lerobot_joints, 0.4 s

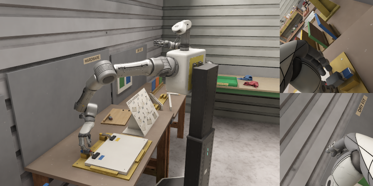R joints -2 66 36 122 -108 37 -75, 535 -382 621, 63 77 11, 78 -62 -4, 104, tips 9 -10 133, 25 112 135, 7 113 135, -11 113 131. L joints 52 89 -98 89 -112 73 -48, 330 666 85, -20 -1 -98, 35 -93 -6, 29, tips 15 -28 134, 26 -74 136, 6 -73 135, -11 -44 67. Torso joints 901. Base. Camera -648 1398 809, 59 -75 -31, -79 -61 0
{"right_j1.pos": -2.3, "right_j2.pos": 66.1, "right_j3.pos": 35.6, "right_j4.pos": 122.2, "right_j5.pos": -108.0, "right_j6.pos": 36.5, "right_j7.pos": -74.8, "right_grip.pos": 100, "right_thumb_x.pos": 8.8, "right_thumb_y.pos": -9.9, "right_thumb_z.pos": 133.1, "right_index_x.pos": 24.9, "right_index_y.pos": 112.2, "right_index_z.pos": 134.9, "right_middle_x.pos": 6.5, "right_middle_y.pos": 112.7, "right_middle_z.pos": 135.4, "right_ring_x.pos": -11.4, "right_ring_y.pos": 113.1, "right_ring_z.pos": 131.4, "left_j1.pos": 51.6, "left_j2.pos": 89.4, "left_j3.pos": -98.2, "left_j4.pos": 88.9, "left_j5.pos": -112.5, "left_j6.pos": 73.3, "left_j7.pos": -48.5, "left_grip.pos": 28, "left_thumb_x.pos": 14.8, "left_thumb_y.pos": -27.9, "left_thumb_z.pos": 134.1, "left_index_x.pos": 25.7, "left_index_y.pos": -73.5, "left_index_z.pos": 135.8, "left_middle_x.pos": 6.4, "left_middle_y.pos": -73.2, "left_middle_z.pos": 135.2, "left_ring_x.pos": -10.7, "left_ring_y.pos": -43.8, "left_ring_z.pos": 66.9, "t1.pos": 900.5, "forward.pos": 0.0, "left.pos": 0.0, "turn_left.pos": 0.0}

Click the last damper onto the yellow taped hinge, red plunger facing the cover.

{"right_j1.pos": -2.2, "right_j2.pos": 66.1, "right_j3.pos": 35.5, "right_j4.pos": 122.1, "right_j5.pos": -108.0, "right_j6.pos": 36.5, "right_j7.pos": -74.7, "right_grip.pos": 100, "right_thumb_x.pos": 8.8, "right_thumb_y.pos": -9.9, "right_thumb_z.pos": 133.1, "right_index_x.pos": 24.9, "right_index_y.pos": 112.2, "right_index_z.pos": 134.9, "right_middle_x.pos": 6.5, "right_middle_y.pos": 112.7, "right_middle_z.pos": 135.4, "right_ring_x.pos": -11.4, "right_ring_y.pos": 113.0, "right_ring_z.pos": 131.4, "left_j1.pos": 53.9, "left_j2.pos": 88.8, "left_j3.pos": -95.4, "left_j4.pos": 96.4, "left_j5.pos": -113.8, "left_j6.pos": 80.8, "left_j7.pos": -26.0, "left_grip.pos": 28, "left_thumb_x.pos": 15.0, "left_thumb_y.pos": -27.8, "left_thumb_z.pos": 134.6, "left_index_x.pos": 25.7, "left_index_y.pos": -73.6, "left_index_z.pos": 135.7, "left_middle_x.pos": 6.4, "left_middle_y.pos": -73.0, "left_middle_z.pos": 135.5, "left_ring_x.pos": -11.0, "left_ring_y.pos": -43.3, "left_ring_z.pos": 70.4, "t1.pos": 900.5, "forward.pos": 0.0, "left.pos": 0.0, "turn_left.pos": 0.0}
